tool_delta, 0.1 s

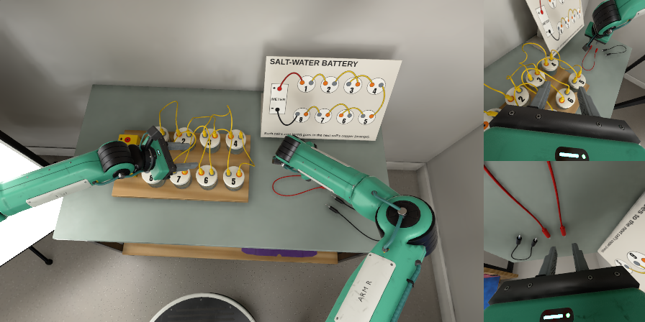R 274 990 376, 62 79 3, -5 0 100, 30. L -144 838 358, 72 62 32, 40 0 -91, 53. Base. Camera 1062, 1 93 38, 100 -1 0

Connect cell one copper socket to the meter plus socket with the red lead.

R501500504 L500500500 B500500500
